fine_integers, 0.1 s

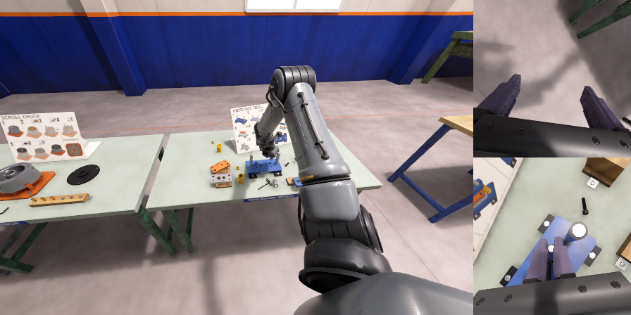R 187 -799 974, -19 -46 -87, -93 37 0, 11. L 503 96 844, 23 -25 -94, -36 -92 16, 94. Base. Head -73 43. Camera 184 -79 1604, 21 -70 -68, -96 -29 0
18680,-79946,97385,14994,-22193,3974,1065,50322,9633,84352,28612,-5006,4003,9400,0,0,0,-12781,7516

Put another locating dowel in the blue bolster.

18581,-79972,95184,15010,-22192,4020,0,50287,9591,84329,28604,-5007,3995,9400,-8,-9,-1,-12756,7525
